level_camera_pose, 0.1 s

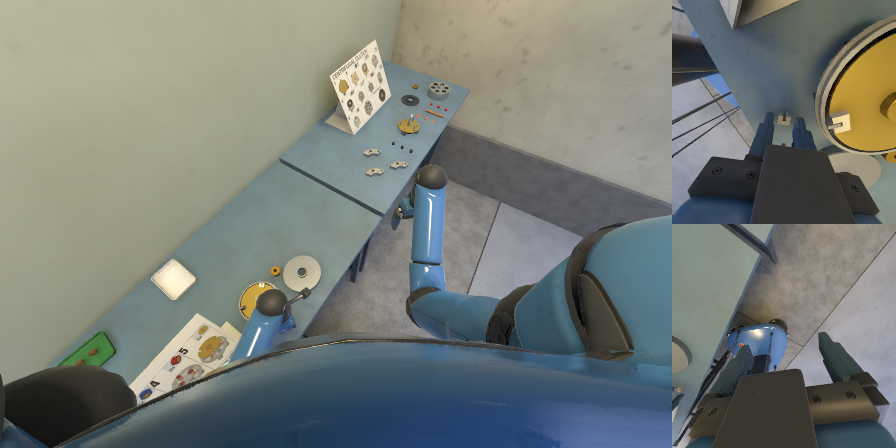R 246 715 425, 0 100 0, 99 0 17, 94. L -159 862 142, 0 100 0, -44 0 90, 29. Base. Camera 895, 0 86 51, 100 0 0
R561679356500600500599500517094 L460715285500600500456500590029 B500500500

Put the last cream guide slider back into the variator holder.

L460717285
